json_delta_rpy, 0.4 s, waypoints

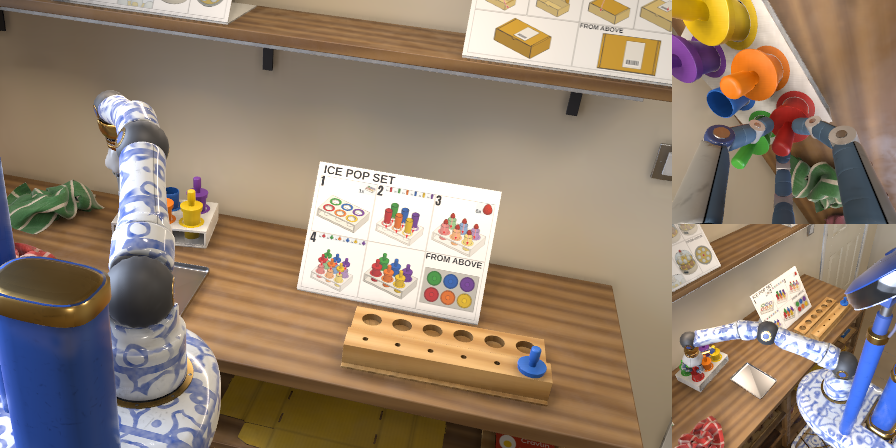R 667 332 120, 26 -3 -97, -56 81 -17, 25, tips 0 -22 146, 17 9 146, -18 9 146. Base. Camera -799 -469 957, 86 17 -48, 23 -97 8

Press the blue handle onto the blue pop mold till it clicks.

{"arm": {"position": {"x": 2.3, "y": -9.7, "z": 40.0}, "grip": 0.30, "thumb": {"thumb_x": 0.0, "thumb_y": -7.8, "thumb_z": -0.2}, "index": {"index_x": 8.8, "index_y": 5.2, "index_z": 0.9}, "middle": {"middle_x": -7.9, "middle_y": 5.8, "middle_z": -0.2}}, "base": {"forward": 0.0, "left": -0.3, "turn_left": 0.0}}
